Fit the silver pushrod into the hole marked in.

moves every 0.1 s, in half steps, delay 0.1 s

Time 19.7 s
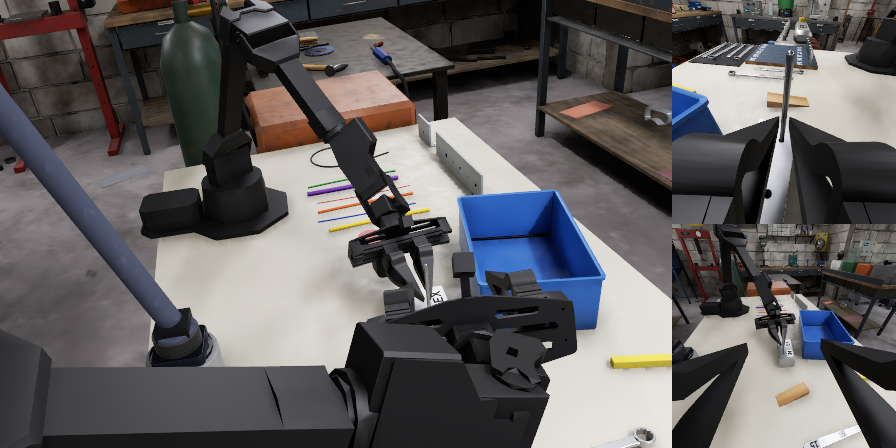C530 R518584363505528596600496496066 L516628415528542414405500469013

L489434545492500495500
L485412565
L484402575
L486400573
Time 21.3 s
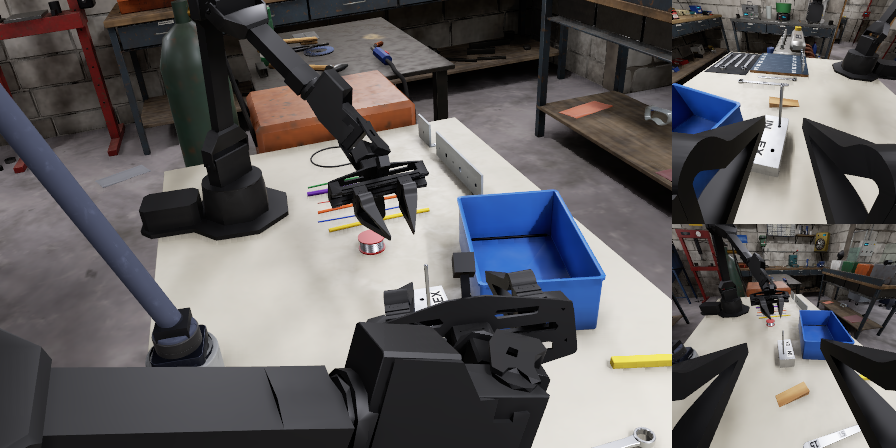C530 R518584363505528596600496496066 L510612432528542413405501470033

hold
hold
hold
hold
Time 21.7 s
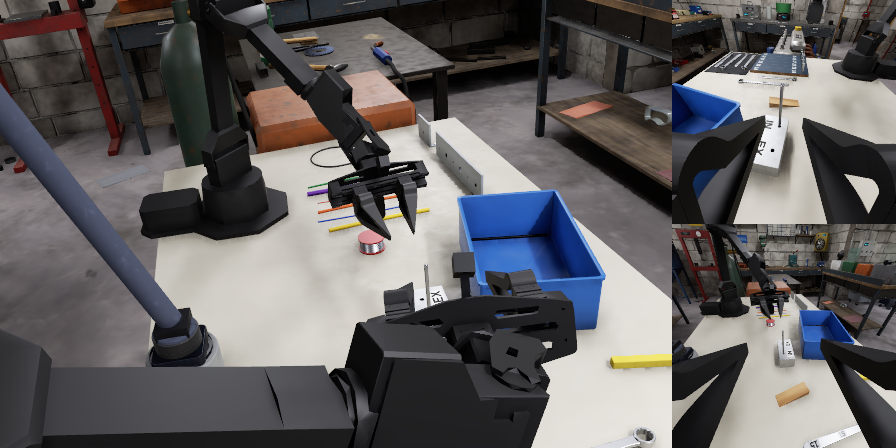C530 R518584363505528596600496496066 L510612432528542413405501470033

done
